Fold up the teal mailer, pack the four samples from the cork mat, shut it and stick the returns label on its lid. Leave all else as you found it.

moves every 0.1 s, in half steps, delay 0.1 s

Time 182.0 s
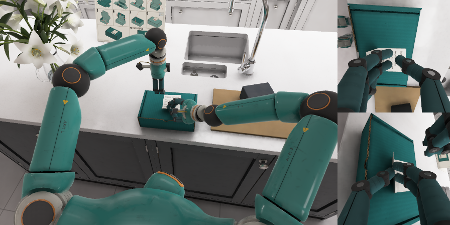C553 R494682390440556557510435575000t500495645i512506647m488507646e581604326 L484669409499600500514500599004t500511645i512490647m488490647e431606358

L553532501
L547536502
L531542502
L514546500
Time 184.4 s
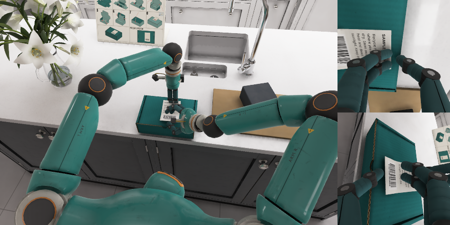C553 R492680377440556557510435575032t500471644i512521647m488520646e582601324 L494682409500600500514500599007t500514647i512490646m488491646e441615359

Rt500506501 Lt500498499m500499501
Lt500497498
Rt500504501 Lt500497499
Lm500498502
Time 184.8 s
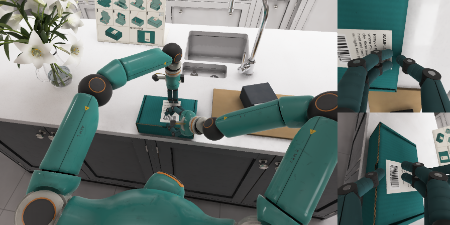C553 R492680376440557557510435575027t500477645i512521647m488521647e582601323 L494682409500600500514500599004t500512646i512491646m488491646e441615359

hold
R501500504t500501500 Li500499502
R501500506 Lm500497502
hold
hold
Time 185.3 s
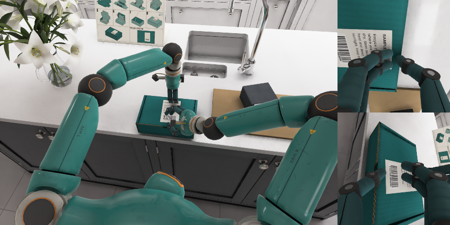C553 R492680377440557557510435575026t500478645i512521647m488521647e582601324 L494682409500600500514500599003t500511645i512491646m488491646e441615359

hold
R515470488 L496500497m500496502
R531440474t500496500i500504500m500504500 L494484485i500498502e485470496
R542430466t500487500i500513500m500513500 L493480465
R548440463t500483500i500517500m500517500 L493486448i500500499m500500499
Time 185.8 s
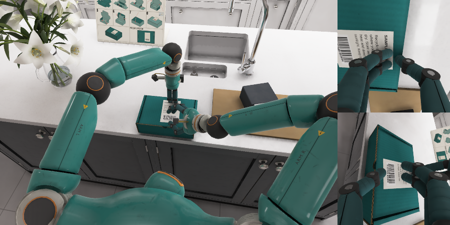C553 R496671373440556557511435575029t500476645i512522647m488522647e587592313 L494680407500600500514500599005t500511645i512490648m488488648e437610358

R562460465t500487500 L491498445m500502499
R575476470 L491502451
R581482471500500498500m500503500 L493510467
R575484472 L498516484m500501499
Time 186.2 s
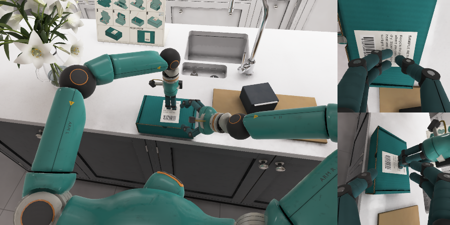C553 R511663366440556557511435575059t500462646i512537647m488537647e597588294 L492680396500600500514500599004t500511645i512490647m488489647e431604358

R552488479 L499512496
R529496490 L500508500
R518498498 L500508502
R516498498500502500500e514512482
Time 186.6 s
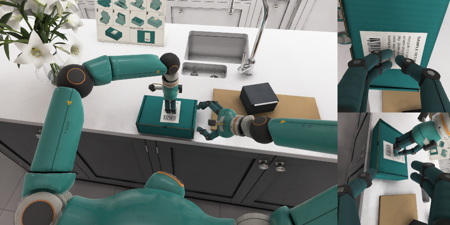C553 R520660362440556557510435575059t500461646i512538647m488538647e600586284 L492682395500600500514500599004t500511645i512490647m488490646e431605358

R516496496e519520479 L500506500
R518496496e519522479
R518496496502500500500e517520478 L500506500
R518494496e517518476 L500506500
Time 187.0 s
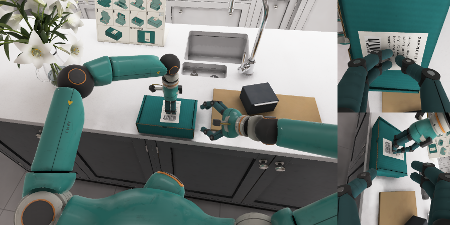C553 R524659361441557557511435575059t500461646i512538647m488538647e604591279 L492683395500600500514500599003t500511645i512490647m488490646e431605358

R518498496e515518478
R518496496e513518476 L498508498
R510500497 Lt500501500
hold
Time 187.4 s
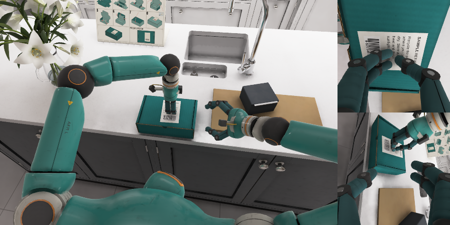C553 R527659359441556557511435575059t500461646i512538647m488538647e607594275 L492683395500600500514500599003t500510645i512490647m488490646e431605358

L497498494t500501501
R500500500 L496486486
L497484476t500501501
L496492468
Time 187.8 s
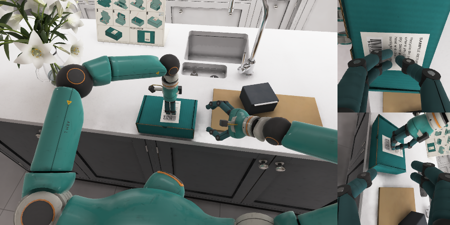C553 R527658359440556557510435575059t500461646i512538647m488538647e608594275 L491681393500600500514500599004t500511646i512490647m488490646e429603357

L497510476t500499500
L499522492
L500518500
L500506498
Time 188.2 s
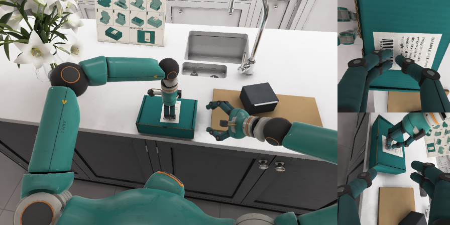C553 R527658359440556557510435575059t500461646i512538647m488538647e607594275 L491683389500600500514500599003t500510645i512490647m488490646e428603357

L499496492t500501500
L498486486t500501500
L497484478
L494494473
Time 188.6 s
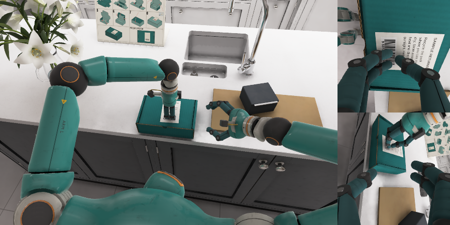C553 R527659359440557557510435575059t500461646i512538647m488538647e607594275 L491681387500600500514500599003t500511646i512490647m488490646e427601356

L495510480
L499520492
L500518498
L500504500t500503500i500496500m500496500
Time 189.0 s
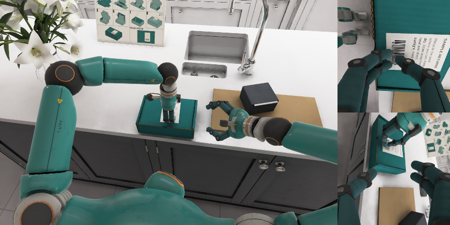C553 R527658359440557557510435575059t500461646i512538647m488538647e607594275 L490683383500600500514500599003t500511645i512490647m488490646e426601356

L494470497t500514500i500488500m500488500
L485434494t500525499i500480500m500480500
L463426483t500527500i500475500m500475500
L439444470t500518500
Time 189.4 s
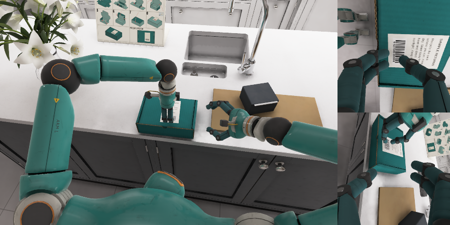C553 R527658359440556557510435575059t500461646i512538647m488538647e607594275 L488674382500600500514500599032t500527645i512478647m488478646e420595354

L424458464t500508500e426458472
L423462464500500502500t500502500m500495500e423464468
L424462462e421474466
L422460462e420478462
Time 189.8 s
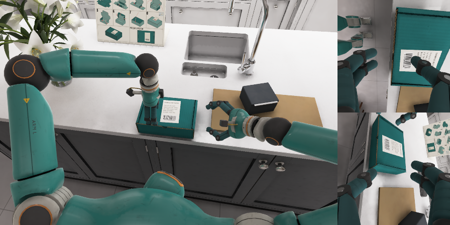C553 R527659359440556557510435575059t500461646i512538647m488538647e608595275 L472665374500600501514499599059t500539645i512463647m488463646e403587346

L422460462498502500500
L426466463
L455478478
L483492492500500502500
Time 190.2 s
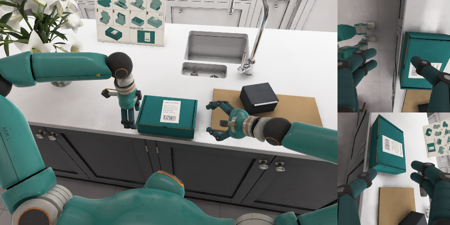C553 R527659359440557557510435575059t500461646i512538647m488538647e607594275 L456657365501600500515500599060t500539645i512462646m488462646e388585338

hold
L502500502
hold
hold
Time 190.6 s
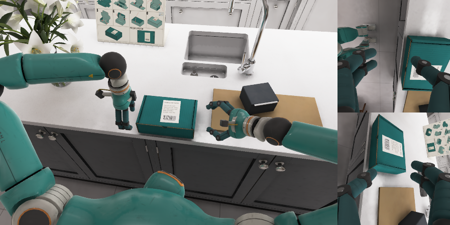C553 R527659359440557557510435575059t500461646i512538647m488538647e607594275 L455656365500600500515500599060t500539645i512462646m488462646e388585338

hold
R500500498
hold
R500500498
hold
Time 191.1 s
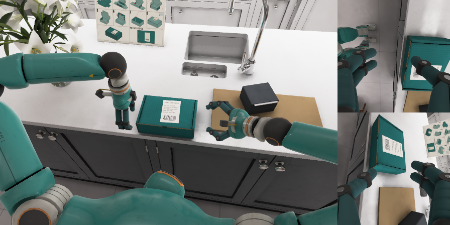C553 R527658359440556557510435575059t500461646i512538647m488538647e608594275 L455656365500600500515500599060t500539645i512462646m488462646e388585338

hold
hold
hold
hold
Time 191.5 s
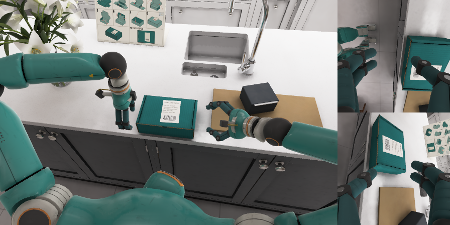C553 R527658359440556557510435575059t500461646i512538647m488538647e608594275 L455656365500600500515500599060t500539645i512462646m488462646e388585338

hold
hold
hold
hold
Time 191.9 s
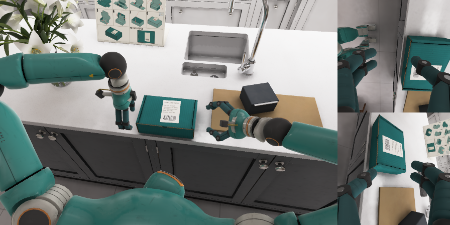C553 R527658359440556557510435575059t500461646i512538647m488538647e608594275 L455656365500600500515500599060t500539645i512462646m488462646e388585338

done
